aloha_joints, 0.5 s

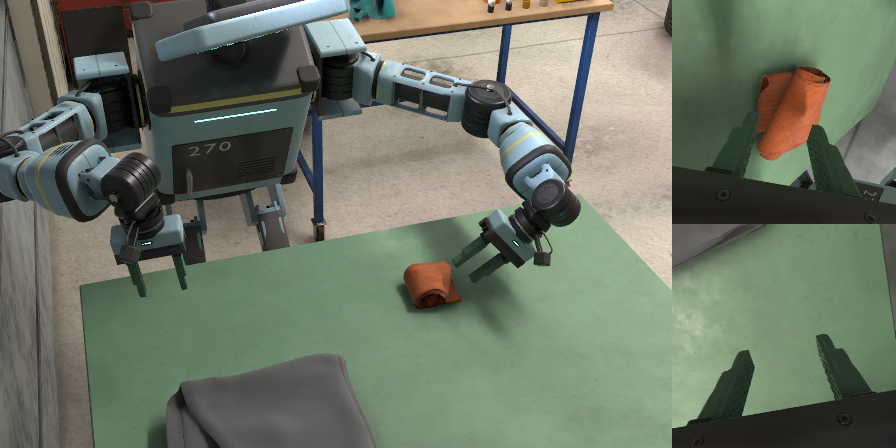R joints 130 39 -83 86 99 -98 -123, 574 -216 174, 2 11 -99, -15 -98 -11, 58. L joints 114 56 -90 62 138 -88 -8, 562 358 59, -13 -74 -66, -12 -65 75, 46. Torso joints 351. Base. Camera 1702 -267 1091, -77 24 -59, 30 95 0
[1.987, 0.981, -1.571, 1.080, 2.403, -1.541, -0.148, 0.41, 2.267, 0.684, -1.448, 1.498, 1.734, -1.706, -2.147, 0.53, 0.351, 0.000, 0.000, 0.000]

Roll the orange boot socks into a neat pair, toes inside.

[2.053, 0.992, -1.595, 1.098, 2.331, -1.554, -0.112, 0.45, 2.268, 0.684, -1.448, 1.497, 1.735, -1.707, -2.147, 0.53, 0.350, 0.000, 0.000, 0.000]
